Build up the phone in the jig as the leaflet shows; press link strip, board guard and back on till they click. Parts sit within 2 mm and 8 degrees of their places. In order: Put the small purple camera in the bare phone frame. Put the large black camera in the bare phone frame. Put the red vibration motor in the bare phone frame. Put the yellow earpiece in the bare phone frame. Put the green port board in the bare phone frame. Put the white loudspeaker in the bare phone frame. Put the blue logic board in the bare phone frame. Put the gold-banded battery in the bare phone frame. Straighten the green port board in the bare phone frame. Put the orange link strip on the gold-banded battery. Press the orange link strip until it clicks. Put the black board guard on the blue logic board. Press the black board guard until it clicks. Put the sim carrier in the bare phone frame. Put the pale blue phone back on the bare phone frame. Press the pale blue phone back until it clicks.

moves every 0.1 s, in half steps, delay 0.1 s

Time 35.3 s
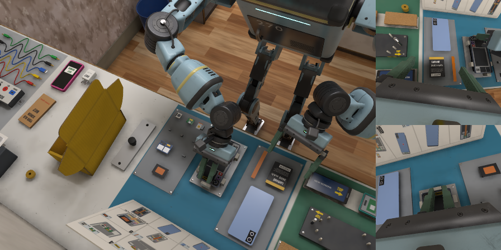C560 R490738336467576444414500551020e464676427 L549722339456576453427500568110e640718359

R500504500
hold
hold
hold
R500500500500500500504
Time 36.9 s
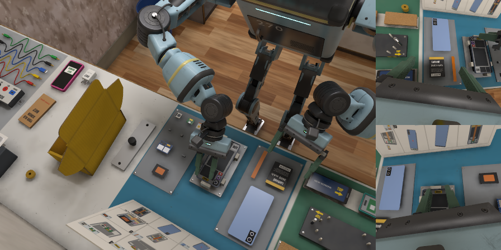C560 R490734338481577439405500530033e457673433 L549722339456576453427500568110e640718359

R497494536507442499500e454490552
R496496538504442500500e460496548
R496502538505442502500
R496502538505442502500
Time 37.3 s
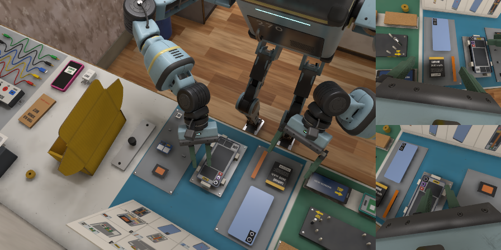C560 R489732346507580440401500488033e447671444 L549722339456576453427500568110e640718359

R494502537505442502500
R493502539504442502500
R497502540504442502500
R497502540505440502500
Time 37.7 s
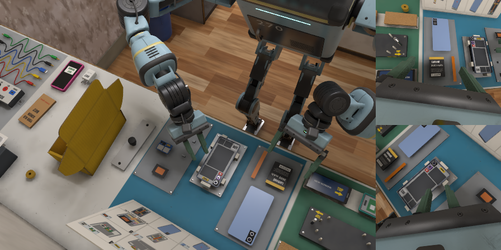C560 R488733354530582451415500447033e441674451 L549722339456576453427500568110e640718359

R497500540505440504500
R495502540503442503500
R494502541501442503500
R494502541501442503500
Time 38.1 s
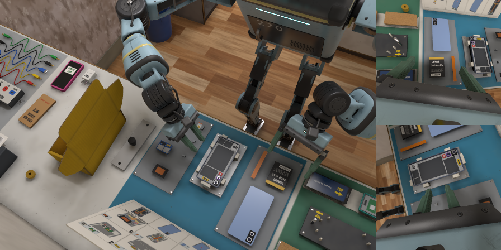C560 R487733363546584471446500416033e440680453 L549722339456576453427500568110e640718359

R492500541501442503500
R492500541501442503500
R494502541501440503500
R494502541501442503500
